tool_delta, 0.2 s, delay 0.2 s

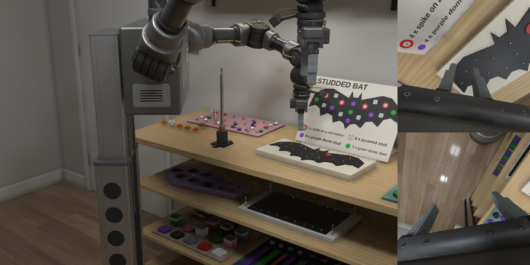R 266 229 1216, 0 100 0, 6 0 100, 110. L 404 577 1945, 0 100 0, -19 0 -98, 32. Base. Camera 679, -1 29 96, 100 2 0

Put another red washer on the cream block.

R500501500500500500500 L439425500501499465500 B500500500
